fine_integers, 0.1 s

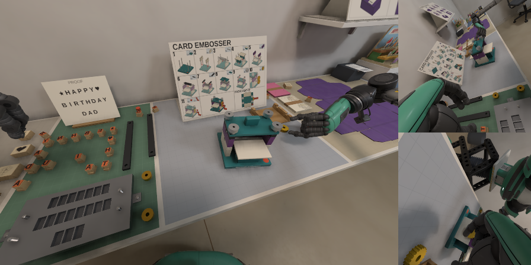R 535 -330 72, 44 73 -52, -89 41 -19, 30, tips 15 15 125, 15 78 126, 6 43 74, -10 40 66, -21 39 60. L 329 303 243, 8 -12 -99, -58 80 -15, 33, tips 16 -23 124, 23 -71 126, 6 -70 125, -10 -40 66, -21 -39 60. Base. Head 0 32. Camera 198 0 388, 69 0 -72, 0 -100 0
53488,-33027,7198,-12590,17466,4764,3023,1509,1531,12497,1482,7785,12556,642,4323,7379,-963,4044,6606,-2141,3919,5983,32887,30271,24283,-9501,29466,-2230,3277,1551,-2281,12436,2341,-7089,12566,626,-7026,12534,-988,-4018,6578,-2140,-3924,5974,0,0,0,-14,5528

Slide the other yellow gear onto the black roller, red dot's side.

54960,-33669,6831,-11588,19235,4372,3036,1520,1542,12500,1490,7716,12551,643,4324,7391,-963,4044,6619,-2122,3921,5988,32893,30274,24287,-9500,29469,-2230,3280,1547,-2284,12489,2419,-7120,12591,555,-7031,12557,-994,-3982,6608,-2120,-3924,5986,-9,17,0,7,5529
